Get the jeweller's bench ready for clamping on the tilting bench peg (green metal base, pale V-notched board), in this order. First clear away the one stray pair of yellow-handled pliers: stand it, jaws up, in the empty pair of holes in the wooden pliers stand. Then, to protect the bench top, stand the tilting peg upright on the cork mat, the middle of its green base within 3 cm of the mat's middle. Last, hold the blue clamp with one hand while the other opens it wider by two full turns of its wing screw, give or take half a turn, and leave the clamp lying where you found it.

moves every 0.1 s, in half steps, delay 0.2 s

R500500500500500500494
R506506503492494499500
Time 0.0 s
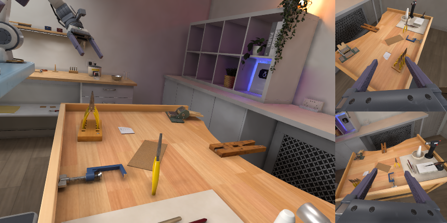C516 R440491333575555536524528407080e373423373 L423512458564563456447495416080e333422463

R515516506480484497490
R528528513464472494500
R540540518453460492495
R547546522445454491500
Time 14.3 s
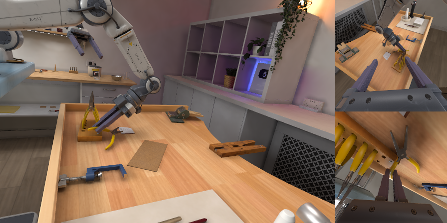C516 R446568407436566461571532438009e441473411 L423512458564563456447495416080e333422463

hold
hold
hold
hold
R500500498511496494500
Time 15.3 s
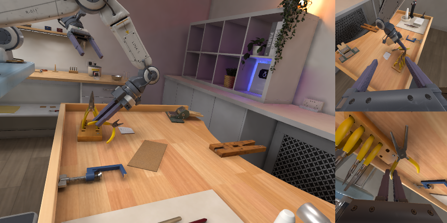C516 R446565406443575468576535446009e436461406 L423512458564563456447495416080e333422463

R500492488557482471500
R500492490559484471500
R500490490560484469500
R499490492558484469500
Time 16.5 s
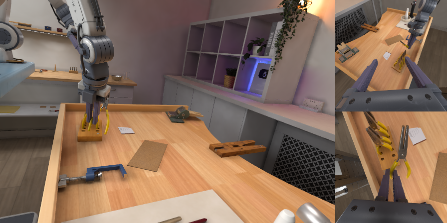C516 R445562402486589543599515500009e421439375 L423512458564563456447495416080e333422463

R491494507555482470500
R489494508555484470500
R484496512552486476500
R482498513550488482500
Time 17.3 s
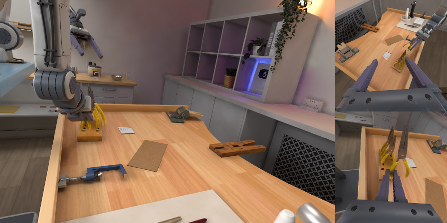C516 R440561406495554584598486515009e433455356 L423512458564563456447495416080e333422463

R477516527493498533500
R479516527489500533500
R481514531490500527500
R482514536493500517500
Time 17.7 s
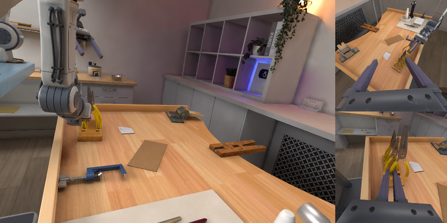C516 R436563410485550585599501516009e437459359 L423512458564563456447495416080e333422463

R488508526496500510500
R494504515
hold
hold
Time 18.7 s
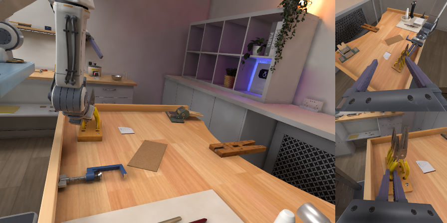C516 R433566416479552583598512517009e439460364 L423512458564563456447495416080e333422463

R498506498500484498500
R498510500
R500514500
R500516500
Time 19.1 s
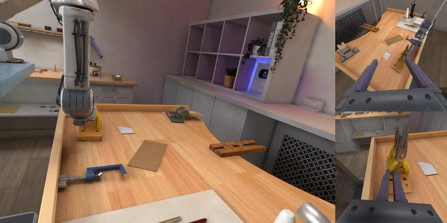C516 R433567415471551581596511527009e440461366 L423512458564563456447495416080e333422463

R500518500
R500518500
R500518500
R500518500498500498500
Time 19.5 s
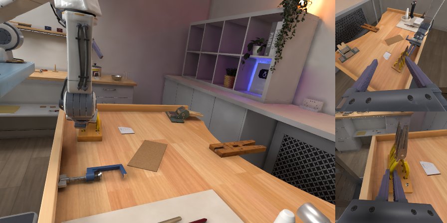C516 R433569415471552580595511528009e442464366 L423512458564563456447495416080e333422463

R500514500
hold
R500504500
hold
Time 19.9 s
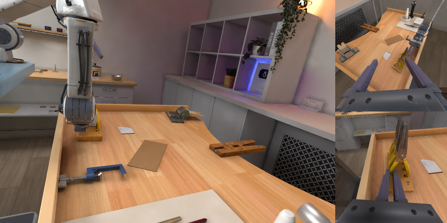C516 R433572415471552580596510528009e443466366 L423512458564563456447495416080e333422463

hold
R500504500498500500515
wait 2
R498498500
hold
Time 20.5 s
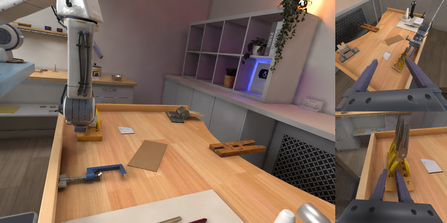C516 R433573415471553580596510528024e443466366 L423512458564563456447495416080e333422463

hold
hold
R506488485 L517512509512510498500
R514476466 L535524520525522496500
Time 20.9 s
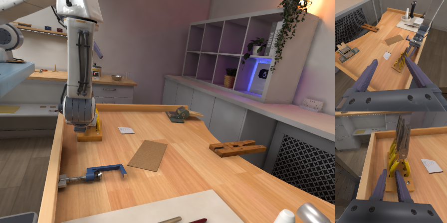C516 R433572415471553580596510528024e443466366 L423512458564563456447495416080e333422463

R522462441498498498500 L561540534541534494500
R526456423495498495506 L576548543550540492500
R534454402486492486500 L585554548556546491500
R539458385477486476503 L589556551560548489500
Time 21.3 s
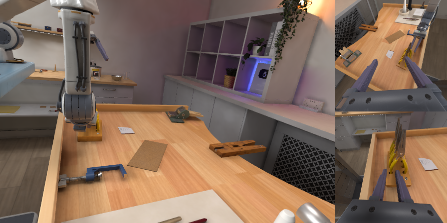C516 R436567408472554579596509528030e439461361 L430517463559569458434511426080e343423467

R541462373467480466500 L591556553560550489500
R544466365460476461503 L593556553561550487500
R544466361454474456500 L593554553561552487500
R547466360450472456500 L593554553561552487500
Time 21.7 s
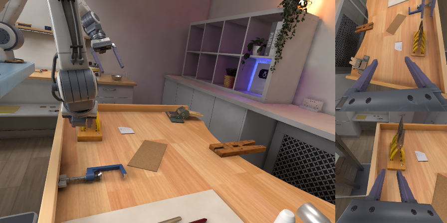C516 R442561388475570567593499536036e429450356 L445527471553578467418536455080e360428473

R547466358448472455500 L591554553561552487500
R549464358448474455500 L591552553559552487500
R551464356446474455500 L591552551559552487500
R551460356446474457500 L593550551559552487500
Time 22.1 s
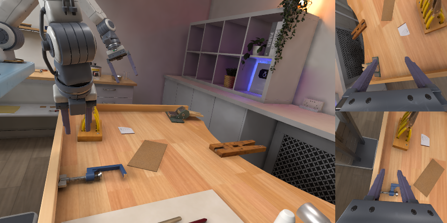C516 R450555365487590542585488551036e417440357 L460536480550584480414551496080e374435476

R551460356446474457500 L593552551559554487500
R553458359446474459500 L593550551558554489500
R551456358444474461500 L591550551558554489500
R553454359444474461500 L593548551556554489500
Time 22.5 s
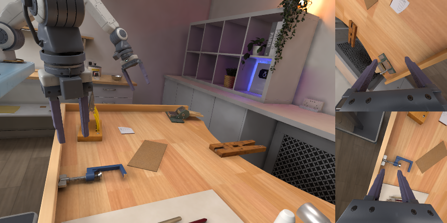C516 R458549341507599513573486567036e408434358 L476544488552585492423550539080e387445478

R551454358441474462500 L593550551556554489500
R550454366445476465500 L593548551556554489500
R536466404459482475500 L593548549558552489500
R520480449 L593548549558552489500
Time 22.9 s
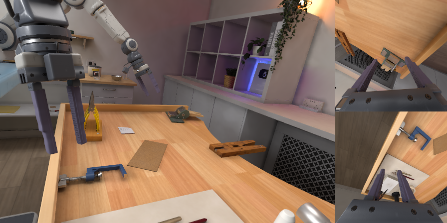C516 R466541318528595484560495580036e403432358 L491553497556583502444536575080e397458480

R507494483491496494500 L593548549560552489500
L588546546556548489500
L561532534542534491500
L533516520523518494500
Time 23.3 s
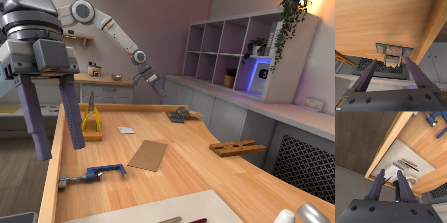C516 R469539312535591476557500582036e402431357 L506561504562577511471509595080e406473481

L511504508509506497500
hold
R500500500
hold
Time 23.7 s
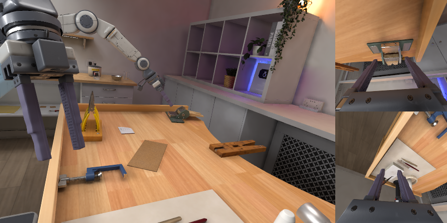C516 R469539312535591476557500582036e402431357 L511563507565574514479500598080e407479482

L502506500
L508520501
L516538503
L521556505
L525560506
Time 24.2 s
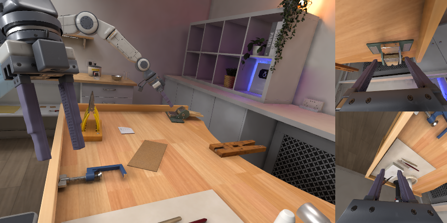C516 R469539311535591476557500582036e402431357 L512565507565574514479500598080e408481482

L525556506
L523546506
L522538503
L518528503
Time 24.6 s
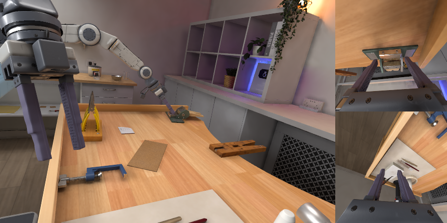C516 R469539311535591476557500582036e402431357 L516575508565574514479500598080e411494483

hold
L504506501
hold
L500500500500500500460
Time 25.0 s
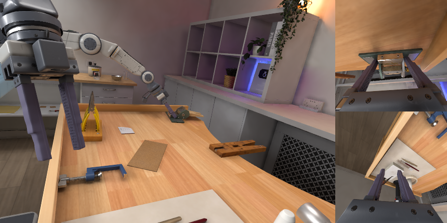C516 R469539311535591476557500582036e402431357 L518578508565574514479500598080e412501483

L500500500500500500460
L500500500500500500460
L500500500500500500490
L500500500500500500490
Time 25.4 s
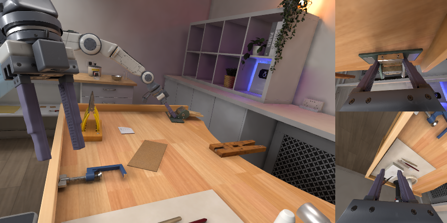C516 R469539311535591476557500582036e402431357 L518578508565574514479500598066e412501483

L500500500500500500490
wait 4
L500488502
L500476500
L498458498
L500442490503498496500
L497440465503498496500
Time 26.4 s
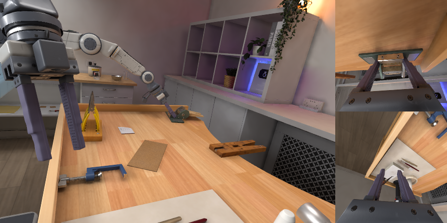C516 R469539312535591476557500582036e402431357 L517578508564576514479500598066e412499483

L488450435502500498500
L482468410500502500500
L476482395500504500500
L475494389498506502500
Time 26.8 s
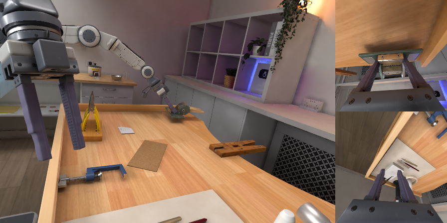C516 R469539312535591476557500582036e402431357 L516570502564575515478499598066e411488478

L476498387
L476496387498506500500
L476496387498506500500
L474498386496506499500
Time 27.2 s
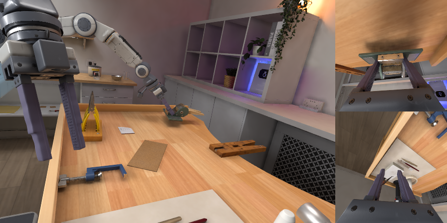C516 R469539312535591476557500582036e402431357 L512569484563576513481500598066e410480469

L476498387498506502500
L476498387
L476498387500504502500
L477496389
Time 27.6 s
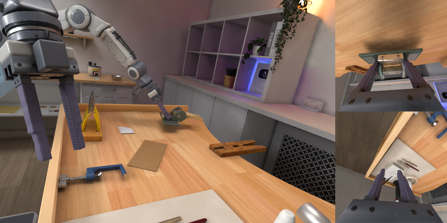C516 R469539312535591476557500582036e402431357 L508570465563577509484501599066e409476459

L477494389500502498500
L477496389502502498500
L478496387503502496500
L477496389503502496500
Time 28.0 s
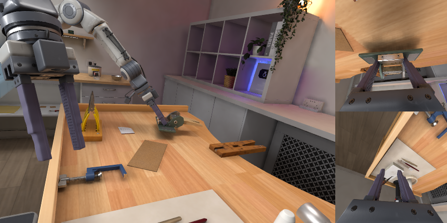C516 R469539311535591476557500582036e402431357 L504570447562578509485501599066e407474449

L477496389501502494500
L477496389501504494500
L478496387501504494500
L478496387501504494500
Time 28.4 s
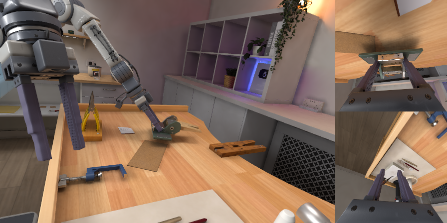C516 R469539311535591476557500582036e402431357 L500571429563577509486500599066e405475438

L478496387501504494500
L478496387499504494500
L479496391499504494500
L484496423
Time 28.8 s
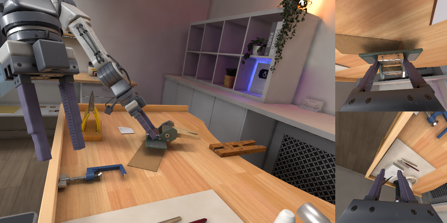C516 R469539311535591476557500582036e402431357 L496571410565576508488499599066e402478428

L491494456
hold
hold
hold
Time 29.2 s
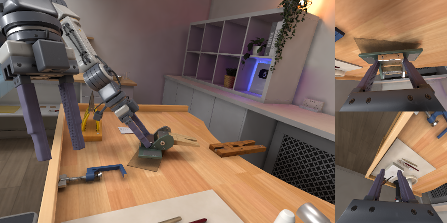C516 R469539311535591476557500582036e402431357 L494571398566575507490500599066e400480423

hold
hold
L502492500
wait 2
L502492498
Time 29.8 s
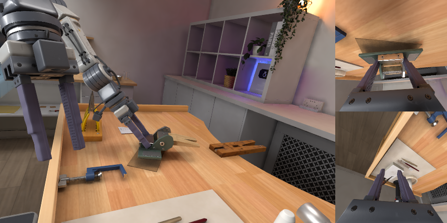C516 R469539311535591476557500582036e402431357 L494571398566575507490500599066e400480423

hold
hold
hold
L500504500501500496500
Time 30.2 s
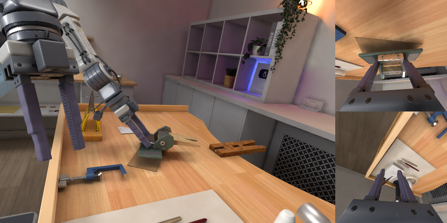C516 R469539311535591476557500582036e402431357 L494571398566575507490500599066e400480423

L498516500
L498524500501498496500
L498524498499498496500
L500516498
L500512498
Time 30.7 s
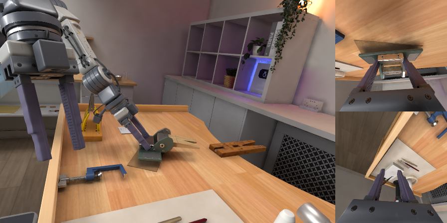C516 R469539311535591476557500582036e402431357 L494574398567574507489500599066e400482422

L500504498
hold
L500496500
hold
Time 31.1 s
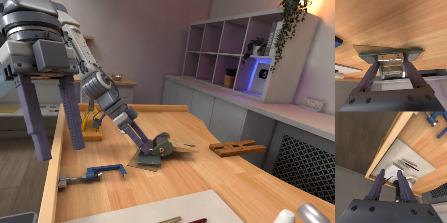C516 R469539311535591476557500582036e402431357 L494577398567574507489501599066e401484422

hold
hold
L502498498500500500514
hold
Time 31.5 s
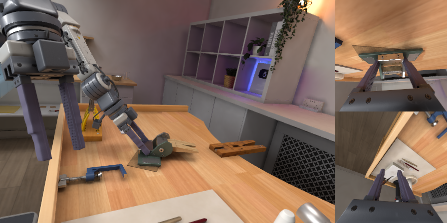C516 R469539311535591476557500582036e402431357 L493577398567574507489501599066e401484422

hold
hold
hold
hold
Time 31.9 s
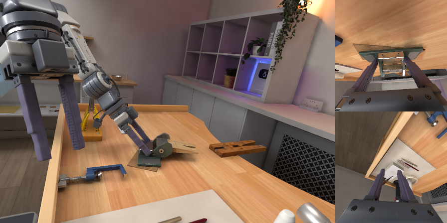C516 R469539311535591476557500582036e402431357 L494577398567574507489501599080e401484422

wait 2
L498502502
L496502501
L498502502
hold
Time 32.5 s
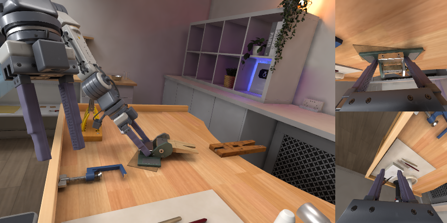C516 R469539311535591476557500582036e402431357 L494577398567574507489501599080e401484422

L500500500
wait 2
R495498503510516502500 L490482498
R491494509522532503500 L482464499
R485488516538552506500 L470440497502500500500
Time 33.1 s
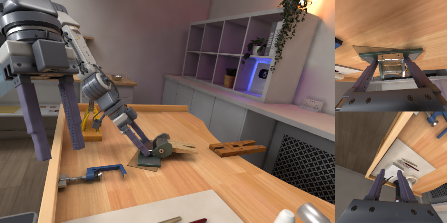C516 R469539311535591476557500582036e402431357 L493577398567574507489501599080e401484422

R483484520546566505500 L461428494502498502493
R482484523552576506500 L448426482499494504500
R480484525556580507500 L439438464495488507483
R482486525558580507500 L431464436488482510500
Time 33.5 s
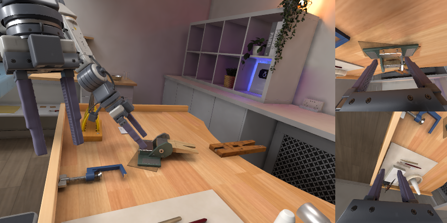C516 R466537314527595486578487561036e402432356 L489568397567574507489500599073e396473422

R484488526558580507500 L426490415486476514484
R486490526558580507500 L421506398481472517500
R486494526556578507500 L420514392480470521484
R486494526558578507500 L418516392480470523500
